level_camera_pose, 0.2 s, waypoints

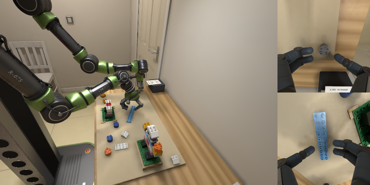R -25 551 633, -4 100 0, -99 -4 16, 42, tips 0 -30 129, 12 29 130, -12 29 130. L 28 552 896, 0 100 -1, -19 0 98, 48, tips 0 33 129, 12 -32 130, -12 -32 130. Base. Camera 601, 3 55 84, 100 -5 0
R494638408496600500401496516042t500500500i500500500m500500500 L507638474500600499481500598048t500500500i500500500m500500500 B500500500

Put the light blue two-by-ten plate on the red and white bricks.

R494644408496600500401496516033t500505500i500495500m500495500 L507638474500600499481501598048t500499500i500499500
